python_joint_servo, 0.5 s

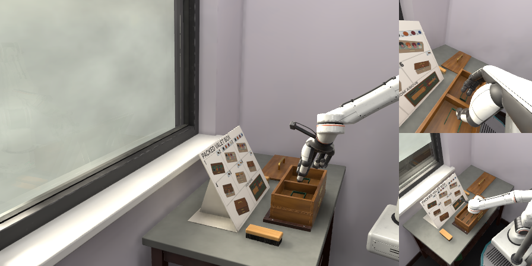R joints -45 -8 125 -69 90 113, 450 159 140, 27 6 -96, 28 -96 2, 48, tips 21 32 177, 34 101 178, 9 102 178, -14 58 93, -31 56 83. Torso joints 367. Base. Camera -90 1534 703, 58 -77 -27, -80 -60 1
arm.servo_j([-0.789, -0.139, 2.179, -1.196, 1.572, 1.978])
arm.gripper.move(0.048)
arm.move_thumb(0.021, 0.032, 0.177)
arm.move_index(0.034, 0.101, 0.178)
arm.move_middle(0.009, 0.102, 0.178)
arm.move_ring(-0.014, 0.058, 0.093)
arm.move_little(-0.031, 0.056, 0.083)
torso.move(0.367)
base.move(0.000, 0.000, 0.000)

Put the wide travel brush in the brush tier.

arm.servo_j([-0.772, -0.309, 2.258, -1.092, 1.281, 1.794])
arm.gripper.move(0.062)
arm.move_thumb(0.021, 0.025, 0.177)
arm.move_index(0.034, 0.108, 0.178)
arm.move_middle(0.009, 0.107, 0.178)
arm.move_ring(-0.014, 0.058, 0.094)
arm.move_little(-0.030, 0.056, 0.085)
